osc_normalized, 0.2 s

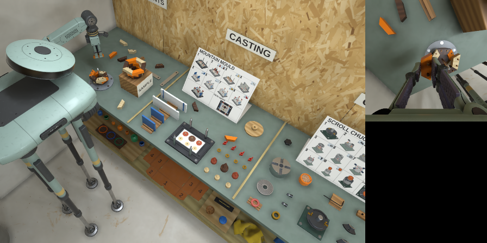R 556 272 177, 0 1 -100, -51 -86 -1, 23. Base. Camera -208 -934 1318, 49 33 -81, 62 -78 5

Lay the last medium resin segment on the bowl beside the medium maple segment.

[-0.051, -0.129, 0.045, -0.005, 0.002, 0.403, 0.79, 0.000, 0.000, 0.000]
